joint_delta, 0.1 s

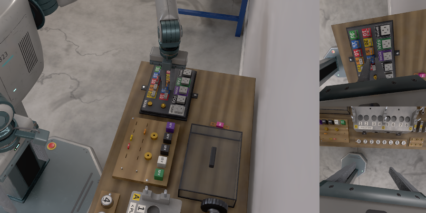R joints 126 70 -90 128 -58 109 -117, 382 -365 316, 0 0 -100, 0 -100 0, 128. L joints 95 52 -107 118 -93 77 -18, 521 273 30, -1 0 -100, 99 11 -1, 17. Torso joints 669. Camera 798 -664 1085, -20 60 -77, 95 32 0

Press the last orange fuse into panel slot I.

R500500500500500500499500 L516475515510521518531500
